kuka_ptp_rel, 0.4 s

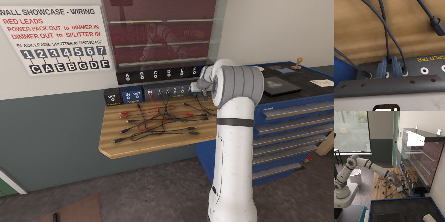R joints 12 33 81 15 33 -24, 777 -126 23, 57 2 -82, -2 100 0, 12. Torso joints 283. Base. Camera 11 140 480, 80 -9 -59, -11 -99 0

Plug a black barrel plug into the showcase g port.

PTP_REL {A1 1.96, A2 -3.41, A3 -5.81, A4 1.10, A5 9.21, A6 -3.10}
GRIP(0.0)
